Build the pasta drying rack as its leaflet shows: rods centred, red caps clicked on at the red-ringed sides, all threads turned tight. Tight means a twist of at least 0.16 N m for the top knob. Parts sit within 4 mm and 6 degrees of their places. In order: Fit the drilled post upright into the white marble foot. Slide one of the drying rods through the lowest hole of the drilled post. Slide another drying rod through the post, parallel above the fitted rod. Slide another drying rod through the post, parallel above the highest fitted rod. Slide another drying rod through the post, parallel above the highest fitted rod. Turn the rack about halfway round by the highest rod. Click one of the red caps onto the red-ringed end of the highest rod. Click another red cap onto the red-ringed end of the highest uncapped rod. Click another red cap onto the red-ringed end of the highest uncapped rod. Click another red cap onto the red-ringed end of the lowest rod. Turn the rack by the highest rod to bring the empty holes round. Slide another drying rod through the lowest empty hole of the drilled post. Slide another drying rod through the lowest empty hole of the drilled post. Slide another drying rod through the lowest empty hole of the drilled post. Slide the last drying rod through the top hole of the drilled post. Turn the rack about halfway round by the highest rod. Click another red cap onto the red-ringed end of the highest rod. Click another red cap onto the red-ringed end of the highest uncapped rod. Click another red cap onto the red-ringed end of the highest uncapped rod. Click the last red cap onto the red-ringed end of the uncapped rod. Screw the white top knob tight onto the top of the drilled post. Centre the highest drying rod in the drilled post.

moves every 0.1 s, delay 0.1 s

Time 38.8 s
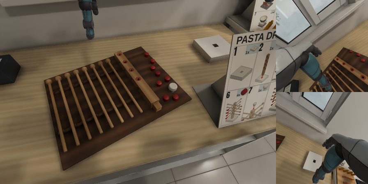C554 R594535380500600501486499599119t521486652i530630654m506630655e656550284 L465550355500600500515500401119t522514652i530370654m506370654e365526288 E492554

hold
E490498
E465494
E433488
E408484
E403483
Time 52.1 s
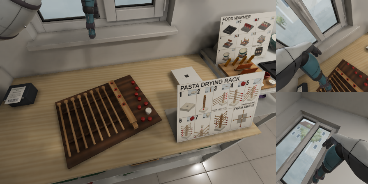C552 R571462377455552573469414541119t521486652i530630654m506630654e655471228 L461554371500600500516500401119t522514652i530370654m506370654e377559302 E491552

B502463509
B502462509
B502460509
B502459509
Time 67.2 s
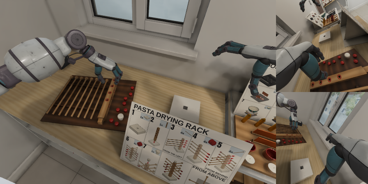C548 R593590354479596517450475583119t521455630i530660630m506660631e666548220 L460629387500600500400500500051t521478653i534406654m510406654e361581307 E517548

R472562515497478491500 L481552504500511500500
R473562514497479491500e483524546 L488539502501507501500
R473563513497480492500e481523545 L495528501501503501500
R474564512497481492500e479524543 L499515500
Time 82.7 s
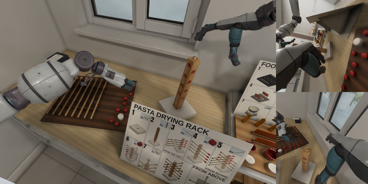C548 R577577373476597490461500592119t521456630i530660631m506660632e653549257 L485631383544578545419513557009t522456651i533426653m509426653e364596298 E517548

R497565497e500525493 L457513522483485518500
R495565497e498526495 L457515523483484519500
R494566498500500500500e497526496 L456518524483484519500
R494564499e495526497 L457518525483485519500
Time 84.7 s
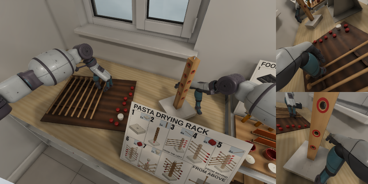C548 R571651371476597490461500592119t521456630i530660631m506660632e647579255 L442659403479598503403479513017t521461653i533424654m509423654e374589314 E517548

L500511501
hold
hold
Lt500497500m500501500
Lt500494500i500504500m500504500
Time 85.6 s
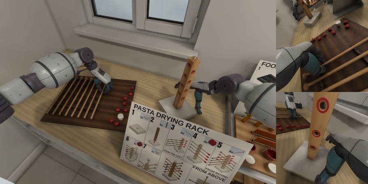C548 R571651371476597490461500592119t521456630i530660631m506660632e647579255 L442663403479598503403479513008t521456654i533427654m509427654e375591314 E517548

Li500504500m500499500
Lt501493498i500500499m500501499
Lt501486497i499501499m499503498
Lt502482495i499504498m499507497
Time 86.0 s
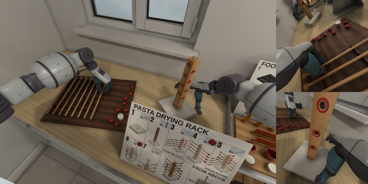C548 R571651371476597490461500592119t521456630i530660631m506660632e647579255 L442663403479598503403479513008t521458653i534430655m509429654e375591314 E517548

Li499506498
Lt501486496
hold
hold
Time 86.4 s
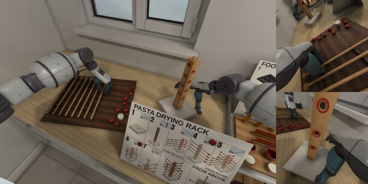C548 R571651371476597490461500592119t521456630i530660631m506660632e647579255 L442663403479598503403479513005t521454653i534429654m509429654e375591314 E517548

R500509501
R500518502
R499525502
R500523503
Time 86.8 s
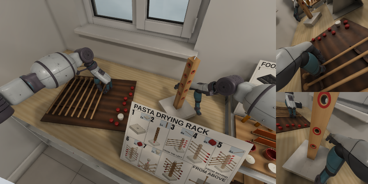C548 R571654372476597490461500592119t521456630i530660631m506660632e646581255 L442663403479598503403479513005t521454653i534429654m509429654e375591314 E517548

R500519501
R501513500
R501509499e499500500
R501508499
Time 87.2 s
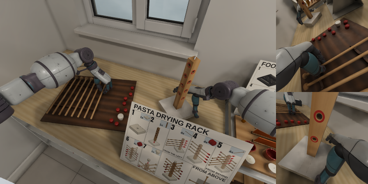C548 R571662372476597490461500592119t521456630i530660631m506660632e644584256 L442663403479598503403479513005t521455653i534429654m509429654e375591314 E517548

R500505499
R500503499
hold
hold
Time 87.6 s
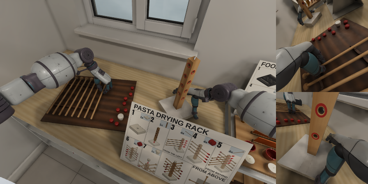C548 R571664372476597490461500592119t521456630i530660631m506660632e644585256 L442663403479598503403479513005t521455653i534429654m509429654e375591314 E517548

Rt500504503i500496504m500497504
Rt500505504i500494505m500495505
Rt500505504i500494505m500495505
Rt500504505i500495505m500494505
Rt500504505i500496504m500495505
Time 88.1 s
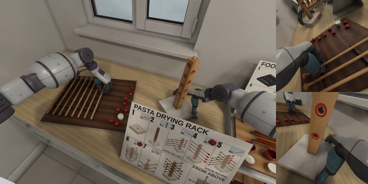C548 R571664372476597490461500592119t521460633i530655635m506656636e644585256 L442663403479598503403479513005t521455653i534429654m509429654e375591314 E517548

Rt500504504i500496504m500495504
Rt500500499i500494504m500495504
Ri500499500m500499500
Rt500512506i500491504m500495501
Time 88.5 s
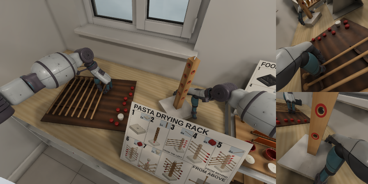C548 R571664372476597490461499592119t521463637i530651639m506651641e644585256 L442663404479598503403479513005t521455653i534429654m509429654e375591314 E517548

Rt501526514i499481507m500489502
Rt501538517i499472509m500484504
hold
Rt500534513i499473509m500484504
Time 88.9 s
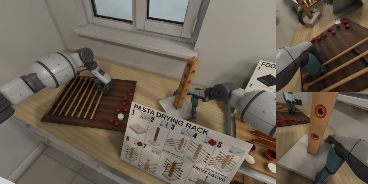C548 R571664372476597490461500592119t522468640i530648640m506649641e644585256 L442663404479598503403479513005t521455653i534429654m509429654e375591314 E517548

Ri500473509
Ri500472509m500483504
hold
hold
R500502502501494501500
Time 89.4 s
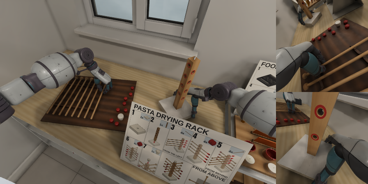C548 R571664372476597490462501592119t523470643i530648640m506649641e644584256 L442663404479598503403479513005t521455653i534429654m509429654e375591314 E517548

R498502505501487501500t498530511
R496502508501481501500
R494502509500477500500t490530511i502472509m503485504
R492503509500474500500t484530511i504473509m504487504
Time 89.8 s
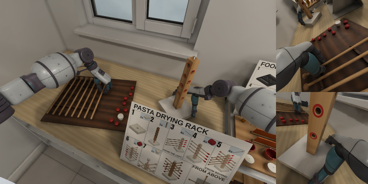C548 R571664374477597487449500586119t532469642i526646641m503645642e642585259 L442663404479598503403479513005t521455653i534429654m509429654e375591314 E517548

R492503509501474500500t483530510m504487504
R492503508501474501500
R492503507500473501500t483531510i503474508
R492503507500473500500e473502532
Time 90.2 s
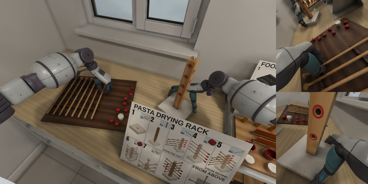C548 R568664377482597481426500567119t528469642i528645642m505645643e635588268 L442663404479598503403479513005t521455653i534429654m509429654e375591314 E517548

R491503507500474500500t483530510i503474508m503487503e473499531
R492503505501479501500
R494503503500483501500
R497503501
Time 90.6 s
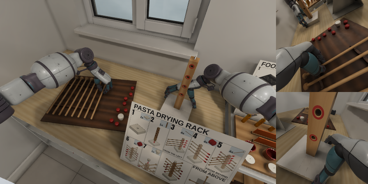C548 R566663379488597477411500545119t524468642i530644642m507645643e626588278 L442663403479598503403479513005t521455653i534429654m509429654e375591314 E517548

Rt486530509
R500503500501495501500
hold
hold
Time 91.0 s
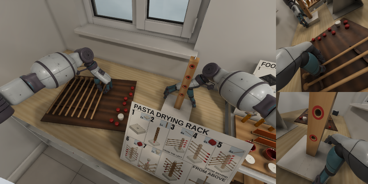C548 R565663380489597476409500542119t522468642i530645642m507645643e624588281 L442663403479598503403479513005t521454653i534429654m509429654e375591314 E517548

R499501501500497500500t493514506i501487505m500493502
R499499501500499500500t500500501i500500501m500500501
R499499501500499500500t501499500i500501500m500501500
Ri499501499m500501499
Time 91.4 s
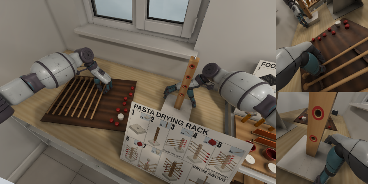C548 R565663379489597476410501543119t521467642i531646642m508646643e624588280 L442663403479598503403479513005t521454653i534429654m509429654e375591314 E517548

Rt500499499i499500498m500500498
Rt500498499i500501498m500501498
Rt500497495i500505495m500506495
Rt499492488i500512490m499511491
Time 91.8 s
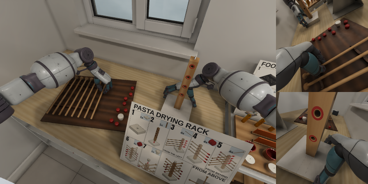C548 R565663380490597476409501542119t523465641i530647640m507647641e624588281 L442663403479598503403479513005t521454653i534429654m509429654e375591314 E517548

Rt499491488i500511492m499511491
Rm499508494
Rt502495495i500503498
Rt502497498
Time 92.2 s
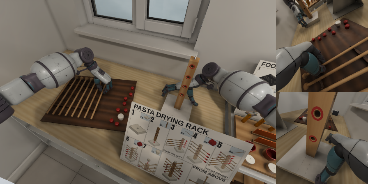C548 R565663380490597476409500542119t520459632i531658631m507659632e624588281 L442663403479598503403479513005t521454653i534429654m509429654e375591314 E517548

R501492500
R501478500i499501500
R500461500m499500500e512482498
R500450500e514476499
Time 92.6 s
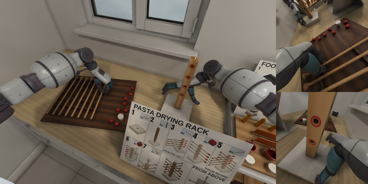C548 R565657380490597476409500542119t521456630i530660631m506660632e625586280 L442663403479598503403479513005t521454653i534429654m509429654e375591314 E517548

R500444500e514474500 L500492499500499501500
R500444500e512475500 L500478500
R501444500e510475500 L506465500500495500500
R500443500e509475501 L518460500500486499500t501487496i498507498
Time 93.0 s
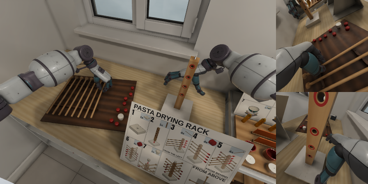C548 R565635379490597477409501542119t521456630i530660631m506660632e630576280 L442657403478598503403478512005t521454653i534429654m509429654e374590314 E517548

R500443500e507475502 L529465499499478500500
R500444500e506476502 L535474499499474500500
R501442501e505474503 L537480500500472500500
R500444500e504475504 L538486499500471499500
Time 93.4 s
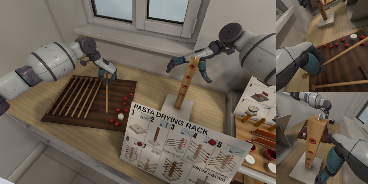C548 R565612380490597477409500542119t521456630i530660631m506660632e634567281 L453645403479598496404478483005t521455653i533429654m509429654e373587315 E517548

R500444500e503475504 L538487499500471499500
R500443501e501474505 L538488500500471499500
R500443501e500473505 L538490500500471500500
R500444500e499474505 L538492499500470500500
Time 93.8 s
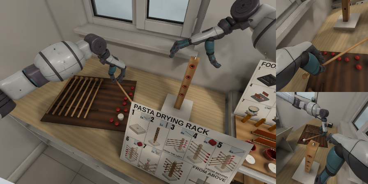C548 R565589379490597476409500541119t521456630i530660631m506660632e635556282 L469639402482598488419478446005t521455653i533429654m509429654e377588317 E517548

R501444499500501500500e500474503 L538493499501471500500
R504445498500503500500e502474500 L538495499501472500500
R517456490502508498500e515478485 L537497497500476500500
R537476478504515496500e534487460 L535499493500483500500
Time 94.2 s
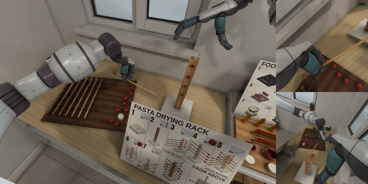C548 R566567379489597477410500544119t521456630i530660631m506660632e635545283 L484637402488598482446479419005t521455653i533429654m509429654e385592321 E517548

R553492468506522495500e547494439 L533499489500490500500
R559498464506524495500e547496430 L531499487501495500500
R558499464507524495500e541496429 L527498487
R555500466507524494500e534495431 L523500489
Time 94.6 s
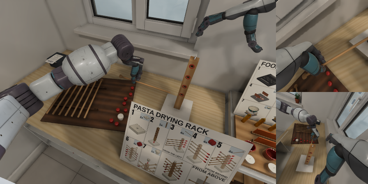C548 R586564367492599487427502568119t521456630i530660631m505660632e650541263 L497637398491598481457479412005t521455653i533429654m509429654e393596325 E517548

R552500468506524494500e528495433 L515501493
R551499469506522494500e522495437 L508501496
R544500473505519495500e516497446
R533500480504514497500 Lt500487496i499507497
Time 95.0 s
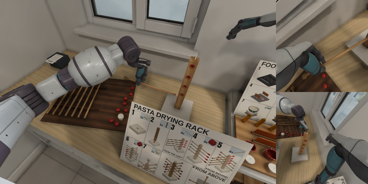C548 R607564354497600498453500588119t521456630i530660631m505660632e662539236 L503637395491598481457479412005t521455653i533429654m509429654e398597326 E517548

R518500489502508498500
R508500496
hold
hold
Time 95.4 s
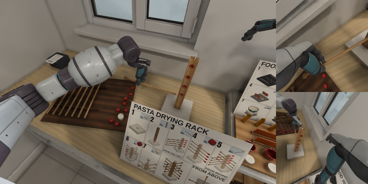C548 R614564350500600501462499593119t521456630i530660631m505660632e665539225 L503637395491598481457479412005t521455653i533429654m509429654e398597326 E517548

hold
R500500500 L500501501
L501504501
L504504500
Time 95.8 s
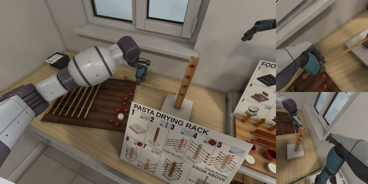C548 R614564350500600501462499592119t521456630i530660631m505660632e665539225 L503637396491598481457479412005t521455653i533429654m509429654e398597326 E517548

L507502498
L509500496
L510500495
hold
